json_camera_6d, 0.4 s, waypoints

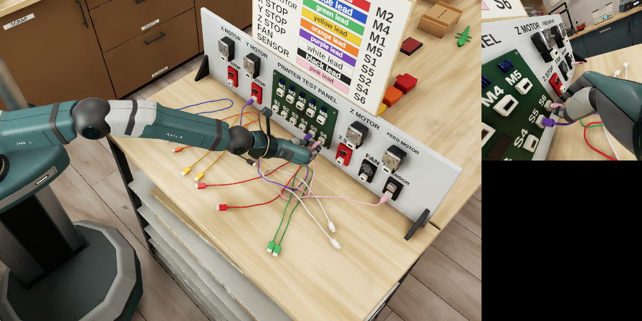R 206 -43 1218, 63 -24 74, 69 61 -39, 0, tips 13 38 124, 15 59 127, 7 45 62. Base. Camera 1009, -1 -62 -78
{"arm": {"position": [0.206, -0.043, 1.218], "rotation": [0.360, -0.752, -0.553, 0.685, 0.615, -0.390], "gripper": 0.000, "thumb": [0.013, 0.038, 0.124], "index": [0.015, 0.059, 0.127], "middle": [0.007, 0.045, 0.062]}, "base": [0.000, 0.000, 0.000]}

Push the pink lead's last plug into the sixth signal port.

{"arm": {"position": [0.206, -0.042, 1.219], "rotation": [0.358, -0.756, -0.548, 0.689, 0.610, -0.391], "gripper": 0.000, "thumb": [0.016, 0.049, 0.120], "index": [0.019, 0.042, 0.121], "middle": [0.007, 0.045, 0.064]}, "base": [0.000, 0.000, 0.000]}
